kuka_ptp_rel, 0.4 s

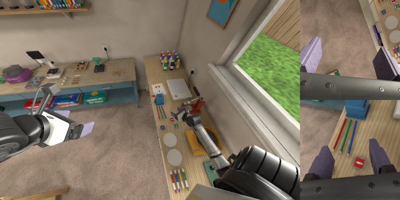R joints -22 13 25 109 -141 39 -21, 381 -458 180, 83 -7 -55, -9 -100 -2, 64. L joints 86 37 -67 119 -97 80 19, 478 62 590, 31 -45 -84, -88 -47 -7, 94. Torso joints 634. Base. Camera 215 -46 912, 44 -36 -82, -64 -77 0

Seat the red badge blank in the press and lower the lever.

R: PTP_REL {A1 4.32, A2 -7.17, A3 0.27, A4 -15.96, A5 -3.63, A6 -17.72, A7 -3.85}
